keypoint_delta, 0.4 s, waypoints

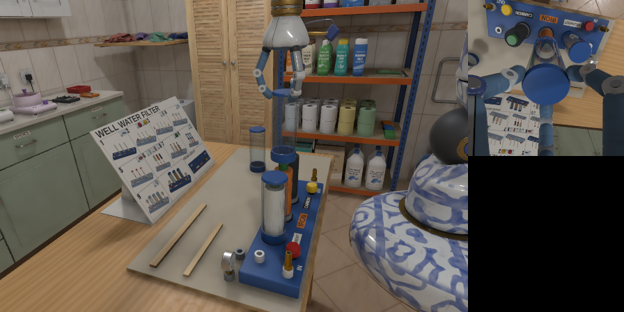R 103 139 633, 0 100 0, -67 0 -75, 50, tips 0 -34 146, 29 17 146, -27 16 146. Base. Camera 1308, -2 41 91, 100 4 0

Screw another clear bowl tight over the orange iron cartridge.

R500596501491501485511500508t500516494i479487491m519489492 B500500500
